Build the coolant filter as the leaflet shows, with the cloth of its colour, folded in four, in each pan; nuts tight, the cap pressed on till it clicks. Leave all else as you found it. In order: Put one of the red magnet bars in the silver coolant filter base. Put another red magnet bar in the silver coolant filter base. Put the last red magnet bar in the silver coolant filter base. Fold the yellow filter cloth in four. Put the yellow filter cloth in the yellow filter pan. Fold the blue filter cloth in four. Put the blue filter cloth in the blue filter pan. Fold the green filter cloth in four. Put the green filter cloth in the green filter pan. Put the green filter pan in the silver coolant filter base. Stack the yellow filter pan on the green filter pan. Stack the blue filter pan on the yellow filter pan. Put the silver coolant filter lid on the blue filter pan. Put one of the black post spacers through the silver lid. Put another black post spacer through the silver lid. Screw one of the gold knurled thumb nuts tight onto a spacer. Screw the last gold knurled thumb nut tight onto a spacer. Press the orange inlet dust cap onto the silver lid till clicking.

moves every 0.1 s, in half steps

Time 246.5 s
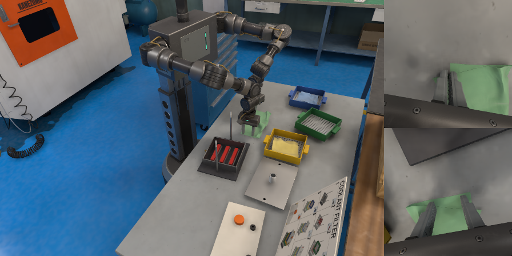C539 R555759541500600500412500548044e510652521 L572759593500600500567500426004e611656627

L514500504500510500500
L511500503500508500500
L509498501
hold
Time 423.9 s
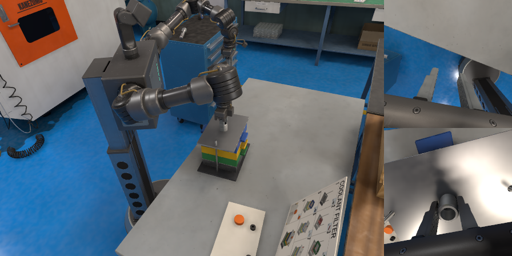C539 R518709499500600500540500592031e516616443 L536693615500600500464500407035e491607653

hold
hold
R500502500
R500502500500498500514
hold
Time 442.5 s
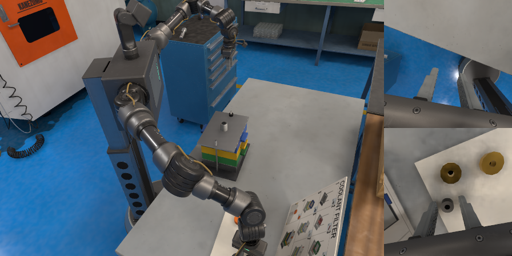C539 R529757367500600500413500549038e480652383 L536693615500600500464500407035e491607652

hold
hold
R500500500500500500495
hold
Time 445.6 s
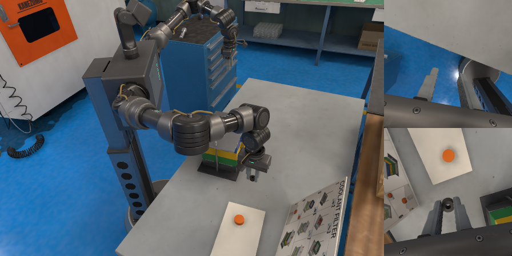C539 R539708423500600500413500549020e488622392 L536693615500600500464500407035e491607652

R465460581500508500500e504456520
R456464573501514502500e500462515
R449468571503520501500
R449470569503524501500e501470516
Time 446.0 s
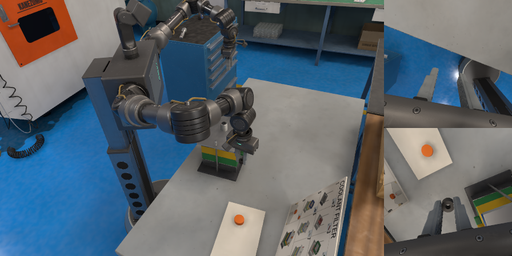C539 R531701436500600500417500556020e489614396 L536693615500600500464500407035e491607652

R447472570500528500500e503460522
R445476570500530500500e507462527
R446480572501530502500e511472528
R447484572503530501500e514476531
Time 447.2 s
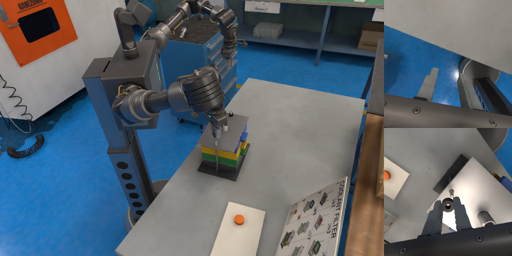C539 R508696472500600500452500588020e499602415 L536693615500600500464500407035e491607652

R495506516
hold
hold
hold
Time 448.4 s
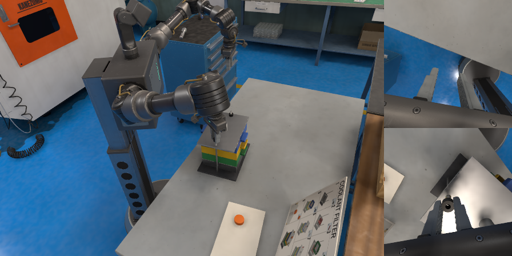C539 R507704473500600500453500588020e503608418 L536693615500600500464500407035e491607653

R500506500
hold
R498500501
hold
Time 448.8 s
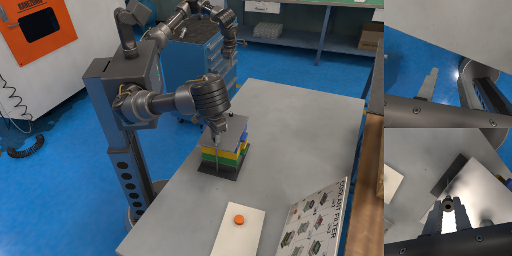C539 R507705473500600500453500588020e504609418 L536693615500600500464500407035e491607653

R500502500
R500508500e503500501
R500514500e505506503
R500518500e507510502
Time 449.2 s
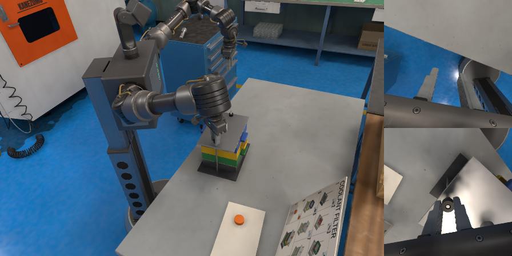C539 R507707473500600500453500588020e504610418 L536693615500600500464500407035e491607653

R499520498
R500520500
R500518500
hold
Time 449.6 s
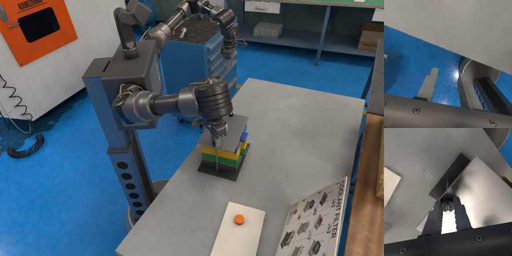C539 R507710473500600500453500588020e506613419 L536693615500600500464500407035e491607653

hold
hold
R500502500500500500518
hold
R500500500
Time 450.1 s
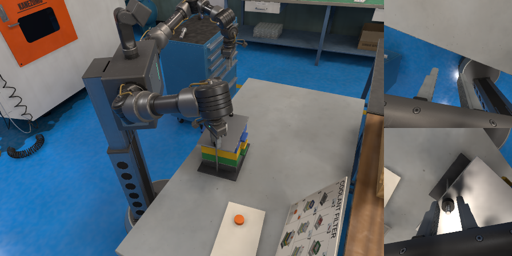C539 R507711473500600500453500588038e506613419 L536693615500600500464500407035e491607653

hold
hold
hold
R500482500
R500464500
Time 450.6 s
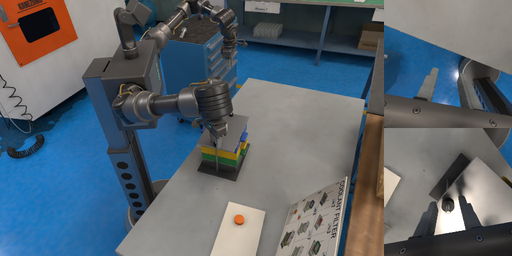C539 R507710473500600500453500588038e506612419 L536693615500600500464500407035e491607653

R499448498
R501444491
R514462466
R526488437e462502441
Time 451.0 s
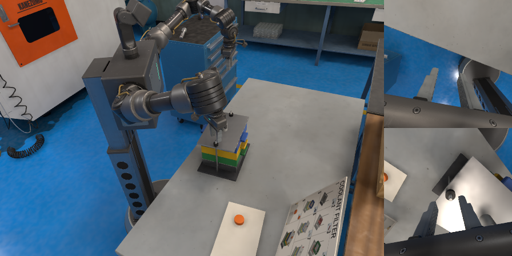C539 R508700470500600500453500588038e500606415 L536693615500600500464500407035e491607653

R534506411e456514428
R538508402e451518427
R535508399e450522430
R529508400e450524436
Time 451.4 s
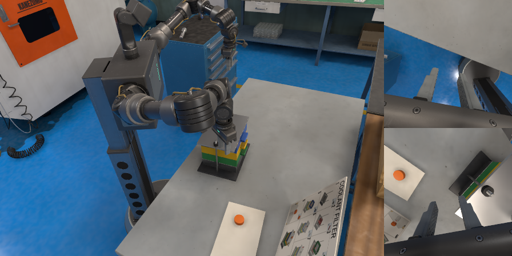C539 R516701451500600501453499588038e491610400 L536693615500600500464500407035e491607653

R519510402500496500500e449526441
R509516398500492500500e446528442
R499524399499486498500
R490530398497478499503
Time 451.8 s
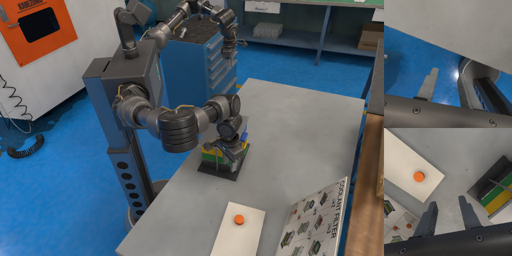C539 R518704430500600501448499585038e479616387 L536693615500600500464500407035e491607653

R483534401497472499500
R479536404500468500505
R476540407500466500500
R475544409498464501500e448534468
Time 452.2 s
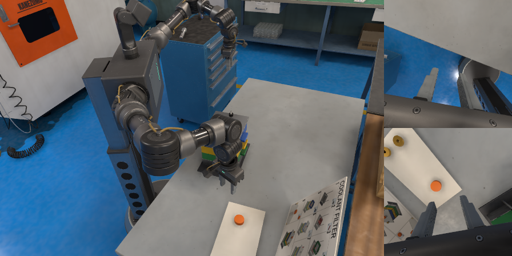C539 R515711412500600501433499574043e467624377 L536693615500600500464500407035e491607653

R476548411497464499500e447532471
R476548413499464498503
R476552413499466498500e453546477
R479554416500470500500e460548481
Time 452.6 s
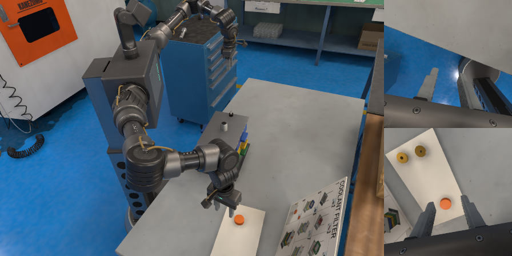C539 R509722391500600501415500553046e456632372 L536693615500600500464500407035e491607653

R483554421500478500500e468544485
R488550430498484501500
R494546441497488499500
R497542451499492498500e497522499
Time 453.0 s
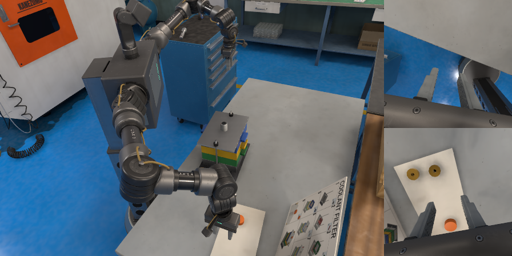C539 R507733377500600500409499541046e452639370 L536693615500600500464500407035e491607653

R497540453500494500500e502524499
R498542454e506524498
R499548458499496498500
R500550466
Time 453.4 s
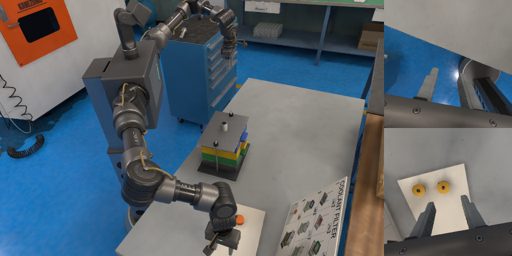C539 R506742367500600501407499538046e453644370 L536693615500600500464500407035e491607653

R500546479
R499540492500498500500
R499536498
R500532500
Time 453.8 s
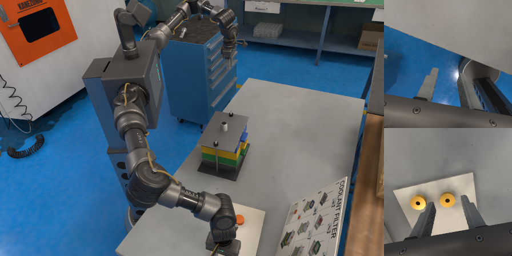C539 R506751364500600501407499536046e456647371 L536693615500600500464500407035e491607652

R500530500
R500526500
R500516500
hold
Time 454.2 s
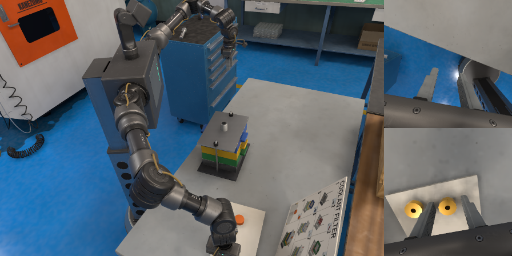C539 R506757364500600501407500537046e458649372 L536693615500600500464500407035e491607652

hold
hold
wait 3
R501500502
hold
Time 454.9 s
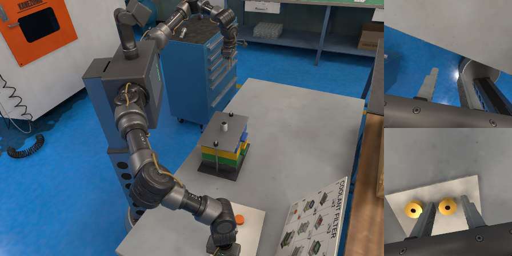C539 R506757364500600501407500537046e458649372 L536693615500600500464500407035e491607652

hold
hold
R500498500500500500460
R500498500500500500460
R500500500500500500460
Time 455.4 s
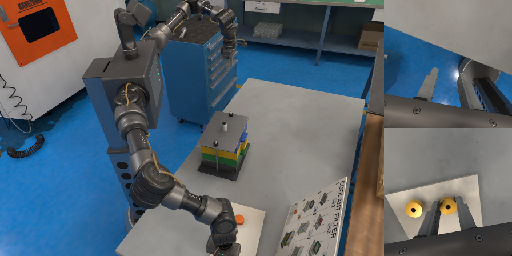C539 R506757364500600501407500537028e458649372 L536693615500600500464500407035e491607652

R500500500500500500472
hold
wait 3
R499484503
R499466504
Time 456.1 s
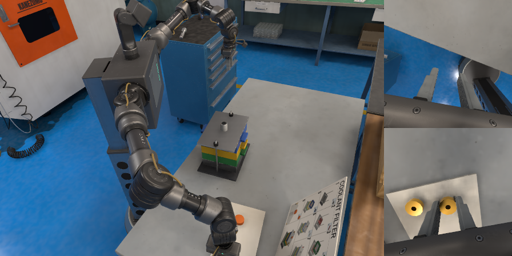C539 R506755365500600501407500536027e458648372 L536693615500600500464500407035e491607652

R500448506
R502436512
R507428527498496501500
R513426540498490501500
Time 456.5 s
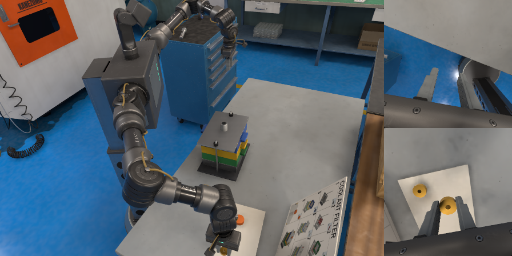C539 R507743367500600500407500536027e453644370 L536693615500600500464500407035e491607652

R522426556500484500500
R530428568501478502500
R536434579501474502500e538466513
R537438583501470502500
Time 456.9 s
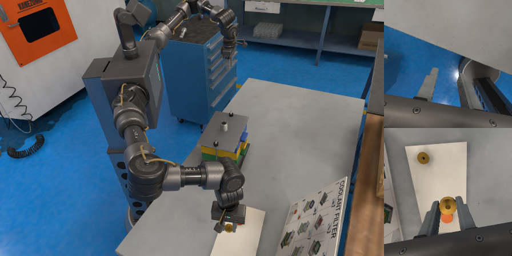C539 R514727383500600500402500519027e457639371 L536693615500600500464500407035e491607652

R536444585500468500500
R535448588502466499500e550464524
R533450590502464499500e553456529
R531452589500464500500e555454533
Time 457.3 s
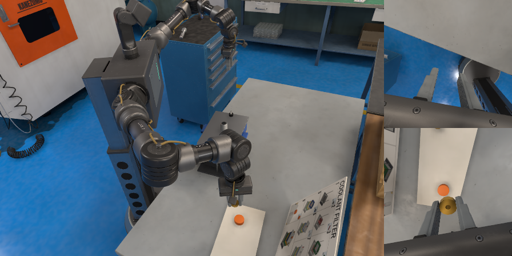C539 R521716401500600500400500494027e467631376 L536693615500600500464500407035e491607653

R526456588500464500500e555448539
R522456587501462502500e548448537
R509460581501462502500e538460532
R499464576502460499500e531468530
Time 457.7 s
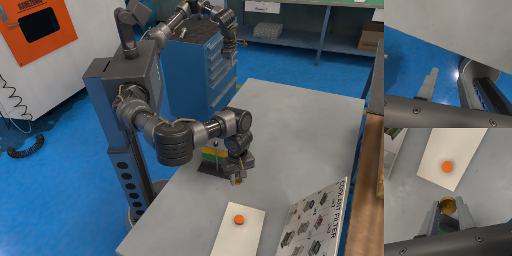C539 R524707419500600500406500467027e477621384 L536693615500600500464500407035e491607652

R489466571502462499500
R484466568500462500500e522462529
R480468569500462500500e519454532
R476470569501462502500e519458532
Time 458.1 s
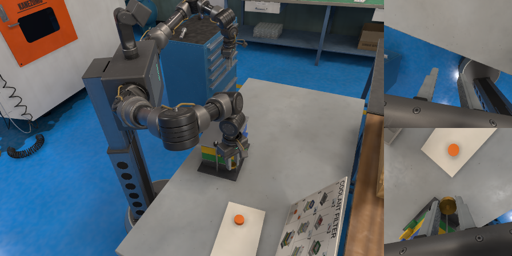C539 R521701431500600500416500445027e481613390 L536693615500600500464500407035e491607652

R473472567501462502500e517468528
R473474567500460500500e520472529
R471478566502460499500e519472532
R471480566502462499500
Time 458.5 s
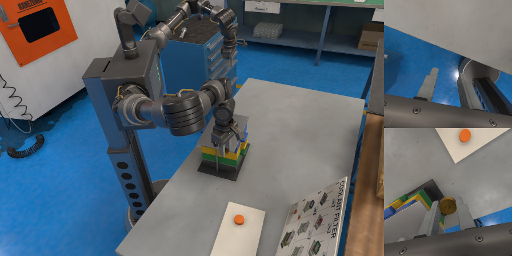C539 R515696447500600500438500422027e485607396 L536693615500600500464500407035e491607652

R473482567501462502500
R475486565501462502500
R478492562500464500500
R482496556500468500500
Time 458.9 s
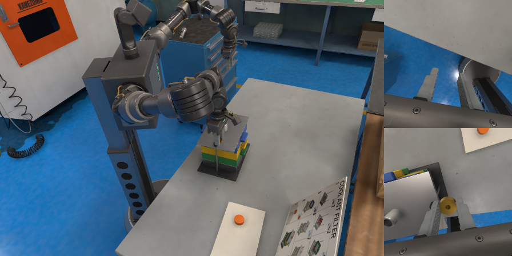C539 R510693460500600500461500408027e491602405 L536693615500600500464500407035e491607652

R486498549500472500500
R491502543502476499500
R491506538502478499500
R495508535501480502500e521496533
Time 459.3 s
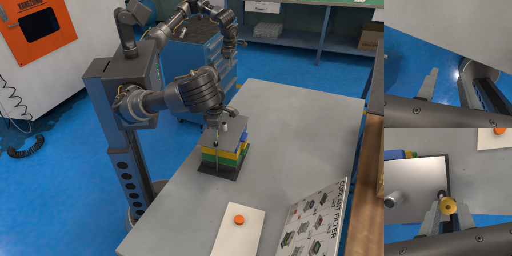C539 R508694468501600500476500403027e496601412 L536693615500600500464500407035e491607652

R497508528501484502500e518496530
R499508521500488500500
R497504511
hold
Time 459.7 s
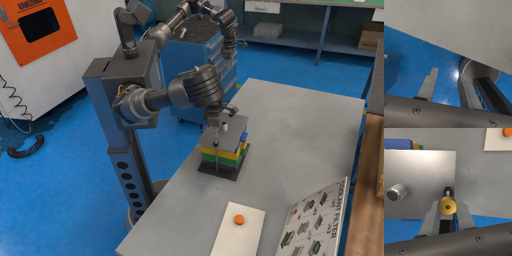C539 R507695473500600500485500401027e499600417 L536693615500600500464500407035e491607653

hold
hold
R502510499
R503522501
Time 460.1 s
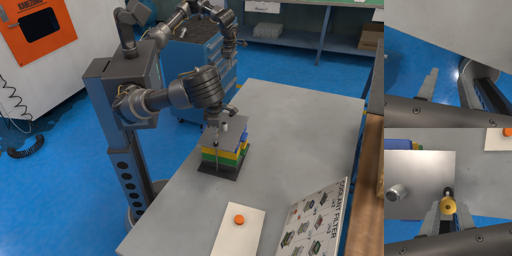C539 R507696473500600500484500401027e500601417 L536693615500600500464500407035e491607653

R503528501
R502526499
R500520500
R498514501
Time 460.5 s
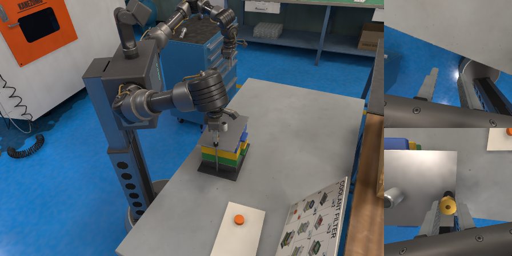C539 R508701473500600500484500401027e502605418 L536693615500600500464500407035e491607653

R498510501
R498510501
R500508500
R502508499
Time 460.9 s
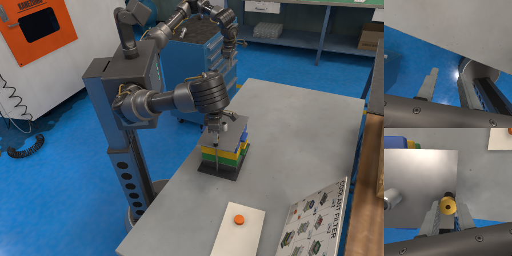C539 R508703473500600500484500401027e503607418 L536693615500600500464500407035e491607653

hold
hold
R500500500
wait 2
R500502500
R500504500
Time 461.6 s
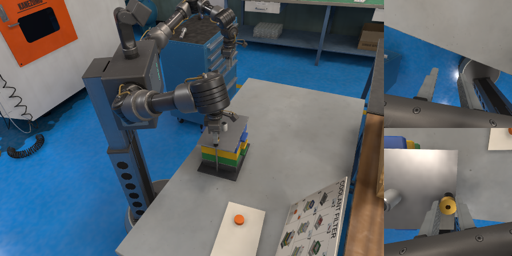C539 R508704473500600500484500401027e504607418 L536693615500600500464500407035e491607653

R500506500
R500504500
R500502500
hold
hold
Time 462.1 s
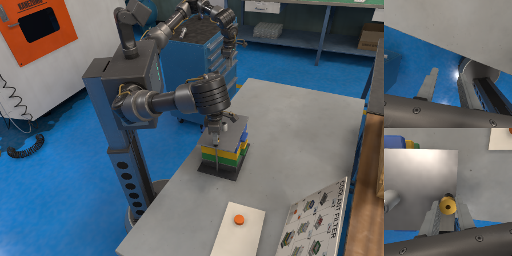C539 R508705473500600500484500401027e504608419 L536693615500600500464500407035e491607653

R500504500
R500508500
hold
hold
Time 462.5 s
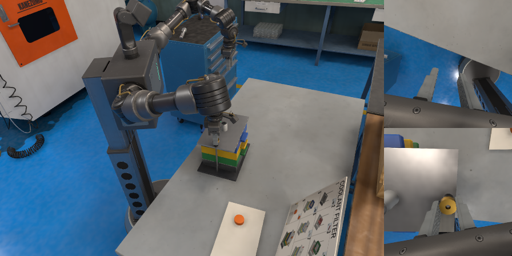C539 R508706473500600500484500401027e504609419 L536693615500600500464500407035e491607653

hold
R502504499
R502506499
R502508499
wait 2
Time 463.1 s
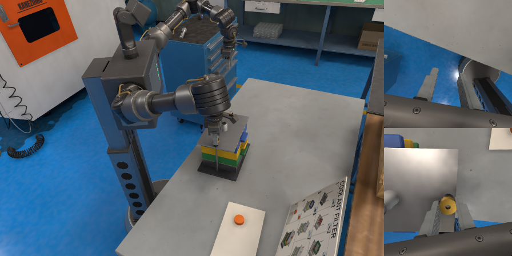C539 R508706473500600500484500401027e505609419 L536693615500600500464500407035e491607653

R502508499500516500500
R502508499500530500500
R502508499499538498500e501498504
R502508499499540498500e501498504
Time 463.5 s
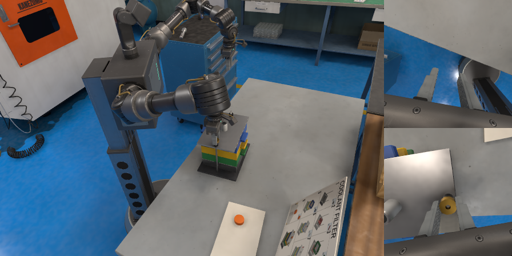C539 R508706473500600500465500406027e504609419 L536693615500600500464500407035e491607653

R502508499500540500500e501502504
R500508500500540500500
R499508498500540500500
R499508498500540500500
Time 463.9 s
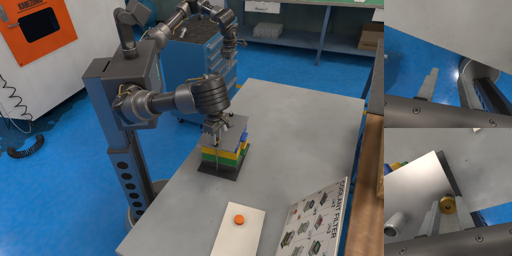C539 R508706473500600500440500420027e504609419 L536693615500600500464500407035e491607653

R499508498500540500500
R499508498500540500500
R499508498500540500500
R499508498500540500500
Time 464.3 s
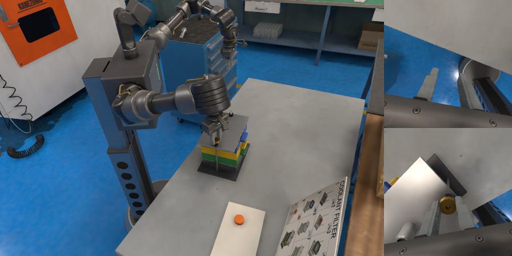C539 R508706473500600500420500440027e504609419 L536693615500600500464500407035e491607653

R499508498500538500500e501500504
R499508498500540500500e501498504
R499508498500540500500
R499508498500540500500
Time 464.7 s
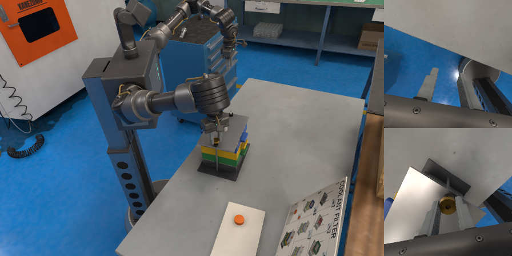C539 R507706473500600500407500464027e504608419 L536693615500600500464500407035e491607652

R499508498500540500500
R499508498500540500500
R499508498500538500500
R499508498500538500500
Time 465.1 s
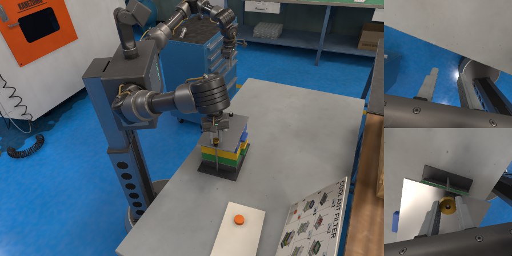C539 R507706473500600500400500491027e504608419 L536693615500600500464500407035e491607653

R499508498500540500500
R499508498500540500500e501500504
R499508498500540500500
R499508498500540500500
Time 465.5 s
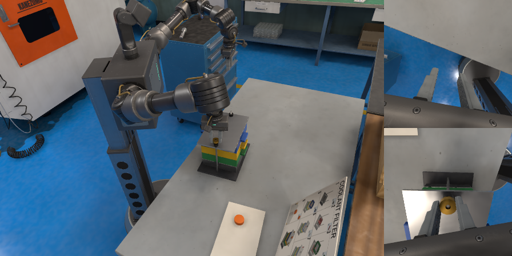C539 R507706473500600500402500519027e504608419 L536693615500600500464500407035e491607652

R499508498500540500500
R499506498500540500500
R497506499500540500500
R497506499500540500500
